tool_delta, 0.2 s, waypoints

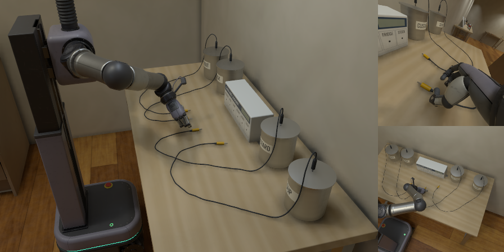R -10 755 1140, 47 88 11, 23 0 -97, 14, tips 14 21 90, 14 58 91, 5 37 63, -9 34 56. Base. Camera 795, -1 56 83, 100 2 0

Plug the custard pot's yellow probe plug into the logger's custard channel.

R498499507500500500500t500500500m500500500r500500500
